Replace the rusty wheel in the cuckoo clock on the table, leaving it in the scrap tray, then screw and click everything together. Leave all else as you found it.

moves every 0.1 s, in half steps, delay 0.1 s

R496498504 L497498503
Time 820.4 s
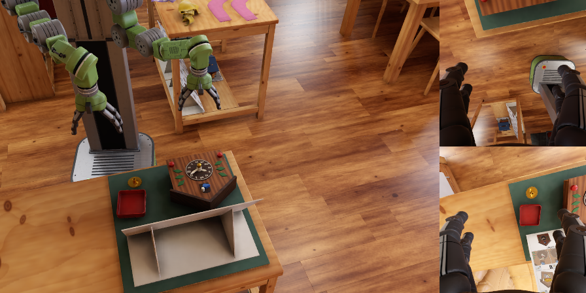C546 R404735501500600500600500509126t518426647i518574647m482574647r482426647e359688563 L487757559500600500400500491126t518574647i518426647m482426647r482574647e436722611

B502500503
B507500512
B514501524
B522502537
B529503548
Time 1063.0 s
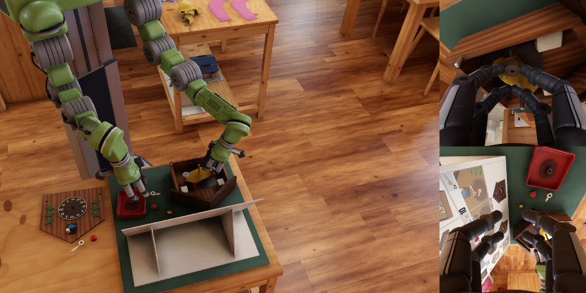C546 R443757454524597507471500596029t519478647i518522647m482522647r482477646e389727509 L497795511461592503493500400017t518516646i518483646m482493646r482503646e473731570

R500500503 Lt500501500i500501500m500501500r500499500
Li500499500m500499500r500501500
R500498503 Lt500502500i500499500m500499500r500501500
R499494501 L499496504t500502500i500499499m500498499r500502499
R500496506e500490503 L499494504500498500500t500503500i500498499m500498499r500502499e501500499
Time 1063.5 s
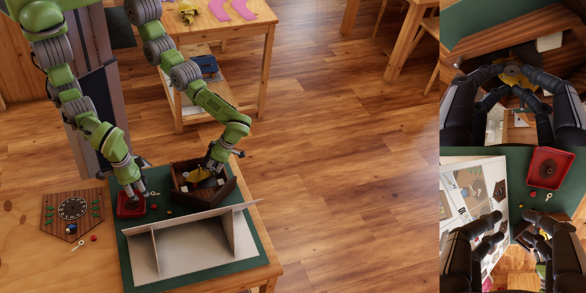C546 R443757454524597507471500596029t519478647i518522647m482522647r482478646e389726509 L497795511461592503493500400023t518519646i518480646m482491647r482506647e473731570

R515508528500500497500 L499492501500492500500t500505501i500494500m500490500r500510500e499500501
R533520550 L499488501499484499500m500488500r500515500e497506509
R547530569501500496500 L497492503499474499500t500501501i500497501e493514516
R556532580503500494500e508526518 L499494501500466500500i500501500m500494500r500509500e493522519
R559534586501500493500 L497498500501462501500i500503500
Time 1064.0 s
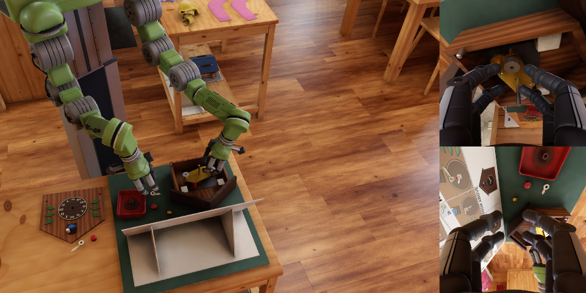C546 R452763467526596509471499596029t519478647i518522647m482522647r482478646e390733516 L497794511462592496511500401031t518522647i518475647m482479646r482520646e471734573

R559532586501502493500 L499498499500464500500
R558536585503502491500 L497498500500476500500
R558534585503500491500 L499498501
R556536583503500491500
R558536582503500491500
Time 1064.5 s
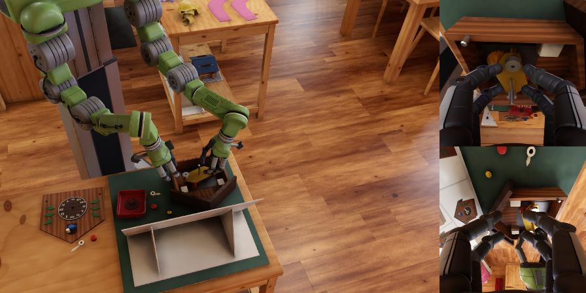C546 R466771487532594509472500596029t519478647i518522647m482522647r482478646e391741525 L497793510463592489528500404028t518522647i518478646m482478646r482522646e470738576

R555542579503500491500
R550546572
R534554551501500496500
R519556532501500496500
R506548514
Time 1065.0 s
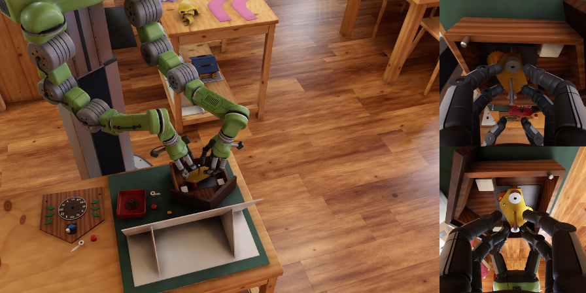C546 R479785505536593511472500596029t519478647i518522647m482522647r482478646e392752533 L497793510463592489528500404028t518522647i518478646m482478646r482522646e470738576

R500532503
R499516499
Re500514497
hold
hold
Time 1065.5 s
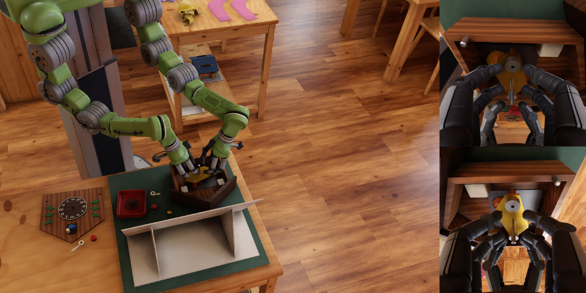C546 R479790505537592511472500596029t519478647i518522647m482522647r482478646e391754534 L497793510463592489528500404028t518522647i518478646m482478646r482522646e470738576

hold
hold
hold
R497500500
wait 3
R497510503 L499502501
R496520504 L499504501
R496520504
R499512504 L499498499
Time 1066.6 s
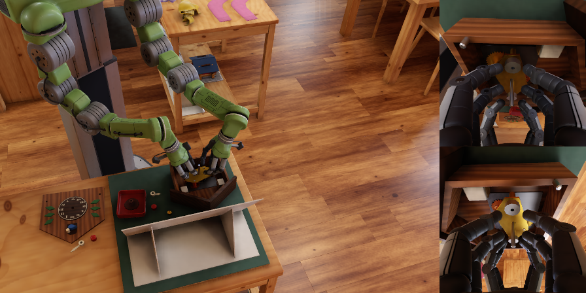C546 R479792505537592511472500596029t519478647i518522647m482522647r482478646e390756534 L497794510463592489528500404028t518522647i518478646m482478646r482522646e470738576

R502506516 L493498487
R505500527 L489498476
R498500520 L499498483
R486500509t500505499 L514498497
R477502501t500507498 L520498505i500508498
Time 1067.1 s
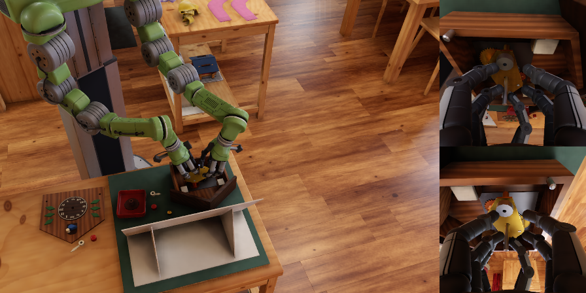C546 R479794508537592510472501596034t518472648i518522647m482522647r482478646e389757536 L496794507463592490528501404035t518522647i518471648m482478646r482522646e470737573

R476502499t500509498 L521498506i500511498
R474504498t501510497 L521498506i500513497
R479504494t501510498 L519498509i500514497
R492504473t501508498 L507498528i500513497
R507502457 L492498547i500510498
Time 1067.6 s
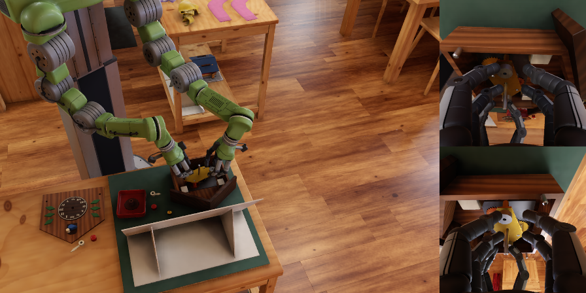C546 R474794507537592511472500596026t519481646i518522647m482522647r482478646e386757536 L501794509463592489528500404027t518522647i518479646m482478646r482522646e473736574

R515498467t500498501 L481500537i500500501
R517498491t500495501 L478498512i500495501
R519498504 L477498498
R521498506i500497500 L474500495t500499499i500495501
R521498506 L473502497
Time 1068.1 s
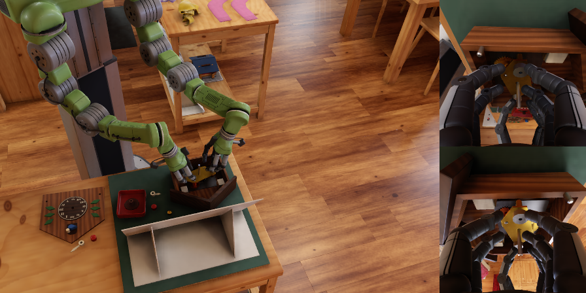C546 R478794502537592511472499596033t519479646i518528647m482522647r482478646e391756533 L498793514464593489528499404030t519525648i518480646m482478646r482522646e469740578

R519498509i500492499 L476504494t500495498
R505498527i500490498 L488506475
R493498543i500490498 L503506456t500497500
R483500533i500495499 L515502467
R478500512i500501500 L520498491t500501501
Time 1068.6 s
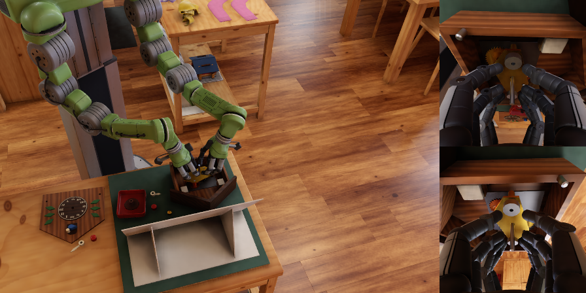C546 R480794508537592510472501596029t519475647i518519646m482522647r482478646e390757535 L496794507463592490528501404031t519520646i518473648m482478646r482522646e470737573

R476502502t500505499i500503501 L520498505i500508498
R475504501t500507499 L521498506i500511497
R476504499 L521498506t500501500i500512497
R479506494t500507499i500501500 L519498509i500513497
R492506473t500505499 L507498528i500512497
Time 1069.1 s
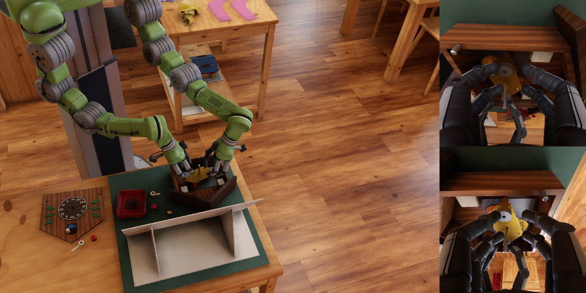C546 R475793508538592510472501596028t518478647i518521647m482522647r482478646e386758536 L501794508463592489528500404031t519521646i518474647m482478646r482522646e473736573

R507502455 L490498546i500507499
R516498466t500499500 L480498536i500499501
R518496492t500497501 L478498512i500495502
R517496505 L479498499
R521498506 L476502496
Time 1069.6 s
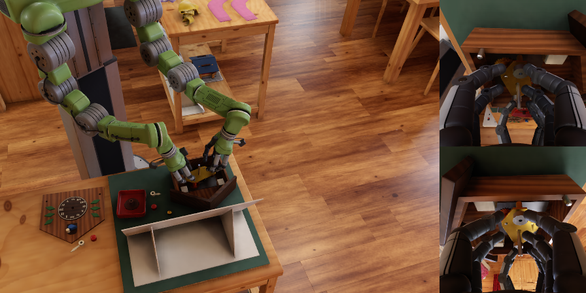C546 R477794501537592511472500596030t518479646i518525647m482522647r482478646e390756533 L499794514464593489528499404027t519523647i518480646m482478646r482522646e469740578

R523500505i500495499 L473504497
R520500508i500493499 L477506492i500499500
R505500527i500492499 L491508472t499499500
R491500544i500491499 L503506456t499500501
R481500535i500496499 L512504467
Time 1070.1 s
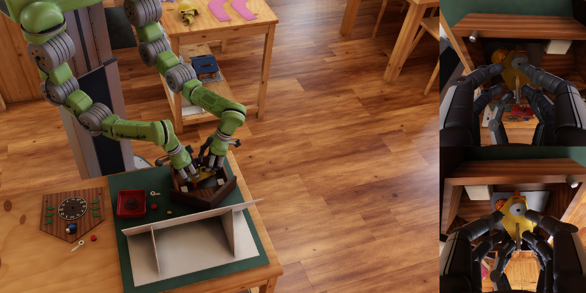C546 R480794506537592511472500596028t518478647i518522647m482522647r482478646e391757535 L495794510463592489528500404025t518519645i518478647m482478646r482522646e469739574

R478498512i500501500 L517498488
R476502502 L520498505i500507499
R476504499t501507498 L521498506i500511498
R476506496t501507498 L521500506i500512498
R478506491t501505498 L519500509i500512497
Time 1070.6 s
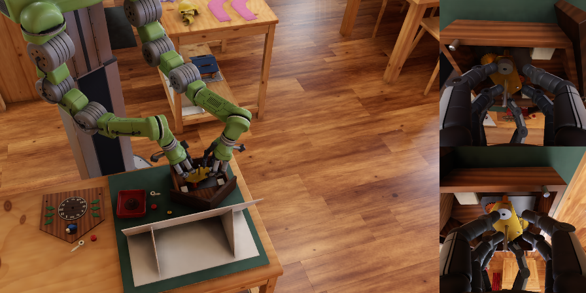C546 R476793508538592510472501596029t518477647i518521646m482522647r482478646e386758536 L500794508463592490528501404034t518522647i518472648m482478646r482522646e473736573

R492504473 L507498528i500512497
R506500456t501503499 L490498546i500507498
R515498467t500499501 L480498536i500498501
R518498492t500498501 L478498512i500495501
R520498505 L477498498
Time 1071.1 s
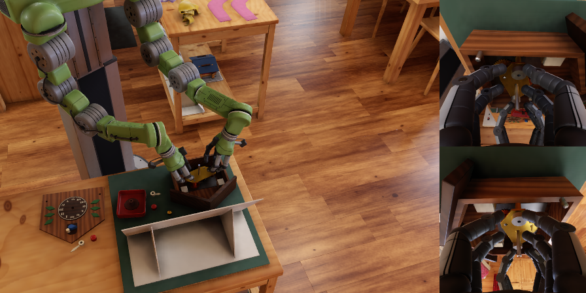C546 R476794501537592511472500596027t519480646i518523647m482522647r482478646e390756533 L499794514463592489528499404024t518522647i518482646m482478646r482522646e470740578

R521498506t500498501 L474502495
R523500505 L474506495
R519502507t500499500i500495500 L480508495
R502500513i500494500 L495504487
R484498517i500493499 L511502483t500501500
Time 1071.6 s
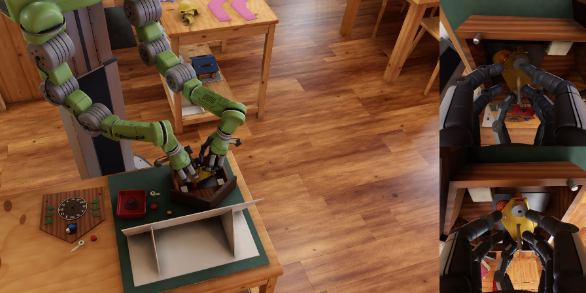C546 R481794503537592511472500596032t519478647i518525647m482522647r482478646e392756533 L495793513464593489528499404026t518520646i518478646m482478646r482522646e468740578

R482496513 L511500486
R492496506i500499500 Lt501503500
Ri500501500 L499496501t500501500
Ri500502500
Ri500502500 Lt500499500
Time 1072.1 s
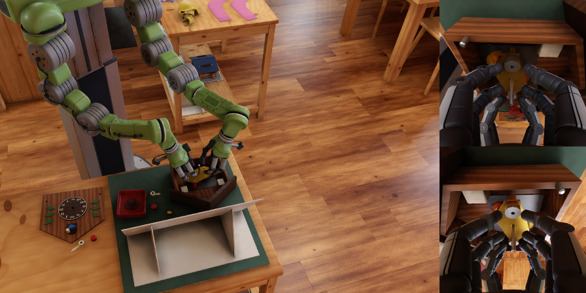C546 R479793505537592511472500596027t519478646i518520646m482522647r482478646e390757534 L497793510463592489528500404028t518523646i518478646m482478646r482522646e470738576

hold
R502502510 L496502493
R505504524501498499500 L491504478
R501504525 L494504478
R490502513 L504500490499500501500i500502500
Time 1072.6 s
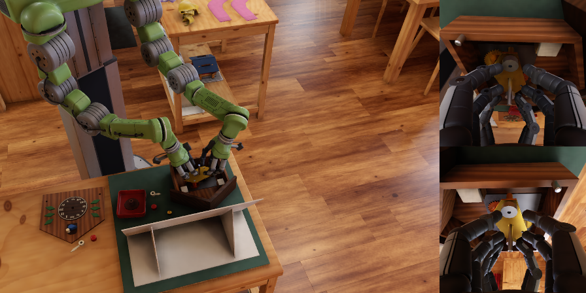C546 R479794508538592511471500596031t519475647i518522646m482522647r482478646e390757535 L496794507463592490528500404031t518522646i518474647m482478646r482522646e470737573

R483504503t500505499 L516502501i500506500
R479504499t500507499 L520502505
R476506496t500507499 L524502506i500510499
R477508495 L523502505i500512498
R484508482 L513500518i500512498
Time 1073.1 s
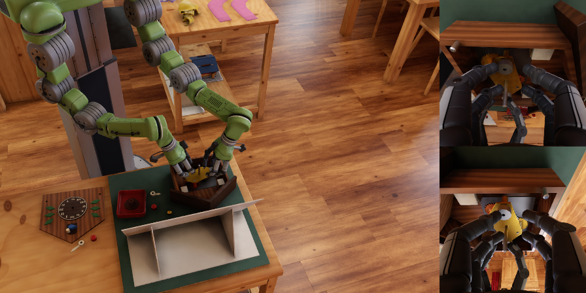C546 R475793508538592511471501596029t518478647i518522646m482522647r482478646e386758536 L500794508462592489528501404033t518522646i518473648m482478646r482522646e474736572

R497506462t501504500 L496498540i500511497
R511498459t501501500 L483498544i500503499
R516496483t500498500 L480498525i500497500
R518498501t500497500 L479498505i500495501
R520498505 L477500495
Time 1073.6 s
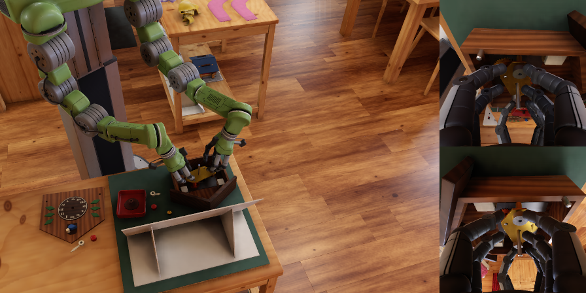C546 R477794501537592512471499596028t519480646i518524647m482522647r482478646e390757533 L499794514463592488528499404025t519523646i518482646m482478646r482522646e470740578

R523498505i500497500 L474504495i500497501
R523500505i500494499 L473508497
R513500518i500492499 L483508484t499500501
R497500538i500491499 L497506462
R484500540i500493499 L509506459
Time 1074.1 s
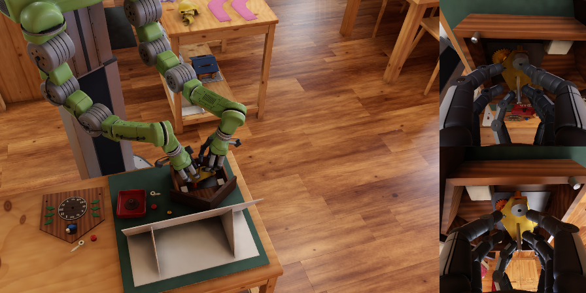C546 R481794504537592512471499596031t519478646i518525647m482522647r482478646e393756532 L495793512463592488528499404025t519519645i518478647m482478646r482522646e468740578

R479500522i500499500 L515500478
R476500505i500502500 L517498499i500504499
R476502499t501506499 L521498506i500509498
R476504499t501508498 L524496506t501500500i500511498
R477504498t501508498 L523498505i500512497
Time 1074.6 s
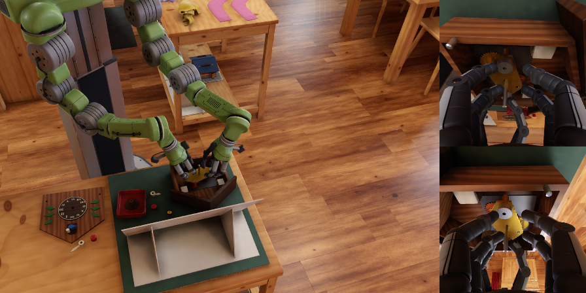C546 R476793508538592511471501596032t518474647i518521646m482522647r482478646e387758536 L499794508462592489528500404035t518522647i518470648m482478646r482522646e473736573

R484504485t500507499 L512498517i500513497
R499504460t500505499 L497498538i500511497
R513500457t500501500 L484498543i500503499
R518498481t500497501 L480498525i500497501
R518496501 L479498505i500495502
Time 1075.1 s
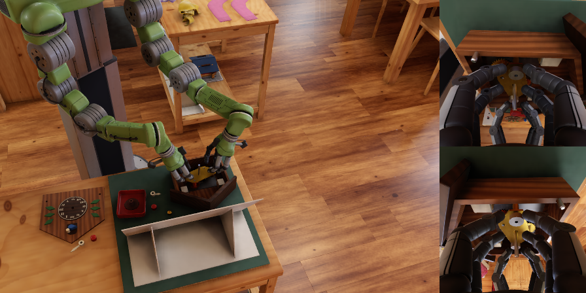C546 R476794501537592512471499596025t519482646i518522647m482522647r482478646e389757533 L500794514463592489528499404023t519522647i518483645m482478646r482522646e470740578

R519496507 L476500496
R521498506 L473504497t499498499
R523500505i500495500 L473506497i500498500
R515502517i500493499 L483508484i500499500
R498502540i500492499 L497508462t499498500
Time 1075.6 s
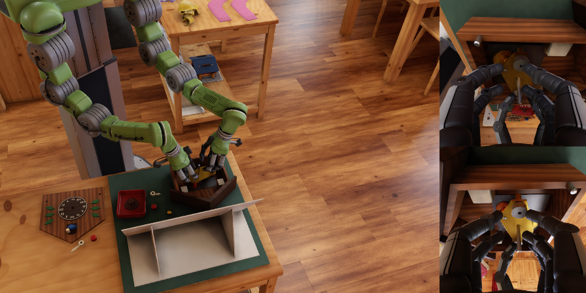C546 R480794503537592512471499596032t519479647i518527647m482522647r482478646e392756532 L495793513463592488528499404028t519523646i518479647m482478646r482522646e468741579

R484502543 L509506459
R479498522i500499500 L515500478t500503501
R476500505t500503499i500502500 L518496498
R476502499t501506498 L521500506i500509498
R476504499t501508498 L521498506i500511498
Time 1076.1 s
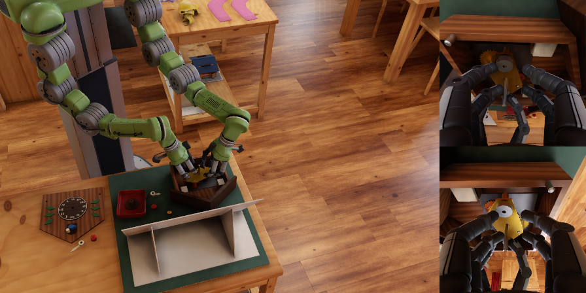C546 R478794508538592511471501596032t518472648i518520646m482522647r482478646e388758536 L498794507462592490528501404035t518521646i518470648m482478646r482522646e471737573

R474504498t501509498 L520498505i500512497
R484504485t501508498 L512498517i500512497
R500504462 L497496538i500510497
R513498457t500501500 L484498543i500503499
R516498480t499497501 L480500525i500497501
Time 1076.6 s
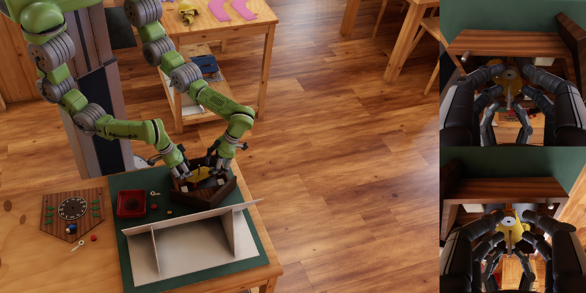C546 R475794504538592512471500596025t519482645i518522646m482522647r482478646e387758535 L501794511462592489528500404024t518522646i518482645m482478646r482522646e472738576

R517496499 L479500505i500495502
R519498507t500497501 L476500496
R521498506 L473502494
R523502505t500499500i500495500 L474506495
R516502518 L484506485
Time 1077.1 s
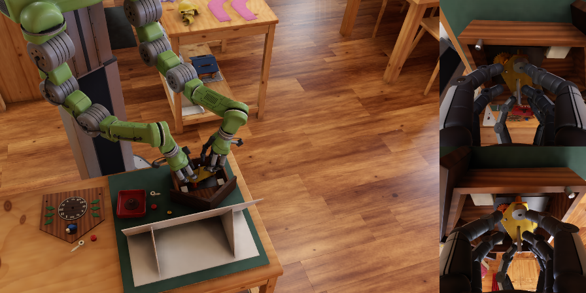C546 R479794502537592512471499596032t519478647i518526647m482522647r482478646e392756532 L496793513463592488528499404028t519523646i518479647m482478646r482522646e468740578

R498504540i500494500 L497506462t500499501e512474467
R484504543i500496500 L509506459e520466461
R479498522i500499500 L515500478t500502501e519476477
R476500505i500501500 L518498498e514490494
R476502499t501506499i500502500 L523498505i500509498e513492498
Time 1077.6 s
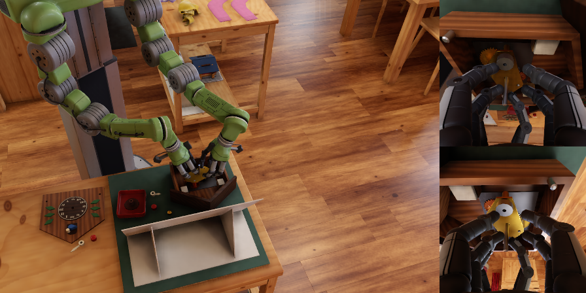C546 R478794508538592511471500596031t518473647i518520646m482522647r482478646e388758536 L497794507462592489528501404035t518522647i518470648m482478646r482522646e471736573

R477504498t501506499 L523500505i500511498e513492498
R477506495t501505499 L523500505i500512497e513492498
R491504492 L506498508i500512497e502500504
R518498487t501504499 L479494513i500510498e483516515
R528494488 L466492515
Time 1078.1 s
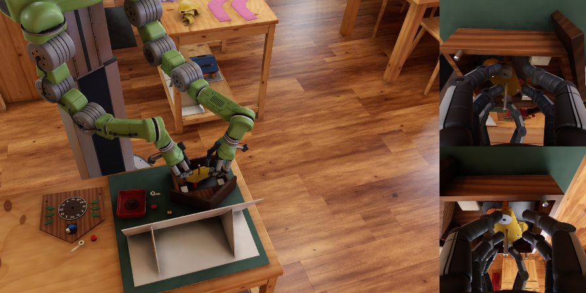C546 R475794507538592511471500596026t519480646i518522647m482522647r482478646e388757535 L501794509462592489528500404027t518522647i518479646m482478646r482522646e472736574

L475496509
R503498500t500499501 Li500500501
Rt499498501 Li500496501
Rt499497501 Li500495501
Li500495501
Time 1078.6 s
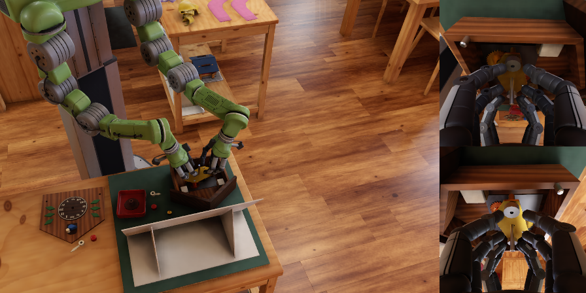C546 R479793505537592512471500596027t519480647i518522647m482522647r482478646e390757534 L497793510462592489528500404024t518522647i518482646m482478646r482522646e470738576

Rt500499500 L497500500
R502502516 L493502487
R505506527 L491506475
R498504520 L499504483
R486504506500502500500 L511502497i500504499
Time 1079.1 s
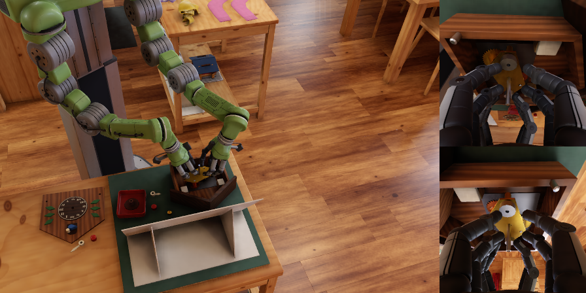C546 R479794508538592511471500596031t518475647i518522647m482522647r482478646e389757535 L496794507462592489528500404033t518522647i518473648m482478646r482522646e471737573

R479504499t500504499 L520500505i500508498
R477506498t501505499 L524500506i500510498
R477506495 L524500506i500512497
R478506491501500501500 L520498508i500513497
R489506471 L505496527i500512497
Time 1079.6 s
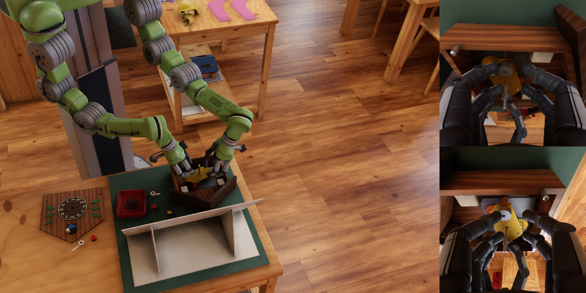C546 R475794507538592510472501596028t518478647i518522647m482522647r482478646e386758536 L501795508462592489528500404031t518522647i518475647m482478646r482522646e474735573

R506500456 L489498547i500508498
R515496467t500499500 L480500539i500499501
R518498492 L479498513i500495502
R520498505 L479498499
R521498506 L474500495
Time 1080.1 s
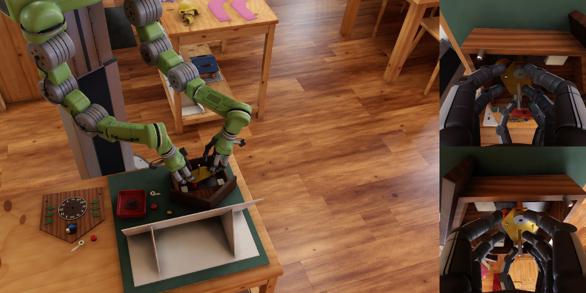C546 R477794501537592512471500596031t519479646i518525647m482522647r482478646e390757533 L499794514463592488528499404028t519524647i518481646m482478646r482522646e469739578

R520500505i500495500 L472504495t499496499i500498500
R519502509i500493500 L476506494t499495499
R507502528i500492499 L489506476t499494499
R491502544i500492499 L503504459t500494499
R481500535i500496499 L513500468
